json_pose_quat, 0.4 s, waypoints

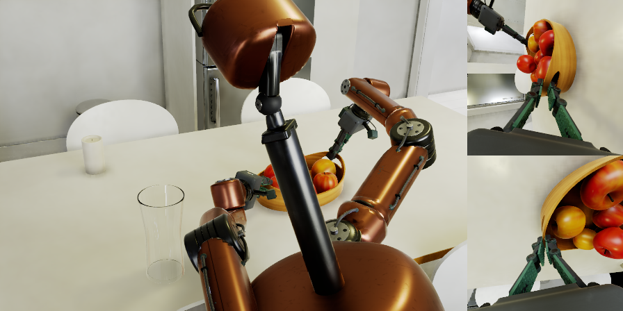R 338 -945 819, 43 -13 -89, 35 93 4, 4. L 473 -653 817, -7 -93 -35, 19 34 -92, 14. Camera 5 773 1618, 34 -84 -43, -93 -37 0
{"right": {"position": [0.338, -0.945, 0.819], "rotation": [0.229, 0.179, 0.956, -0.024], "gripper": 0.004}, "left": {"position": [0.473, -0.653, 0.817], "rotation": [0.026, 0.100, 0.817, -0.568], "gripper": 0.014}}

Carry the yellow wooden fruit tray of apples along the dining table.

{"right": {"position": [0.340, -0.943, 0.849], "rotation": [0.231, 0.178, 0.956, -0.021], "gripper": 0.000}, "left": {"position": [0.473, -0.653, 0.847], "rotation": [0.025, 0.098, 0.815, -0.571], "gripper": 0.000}}
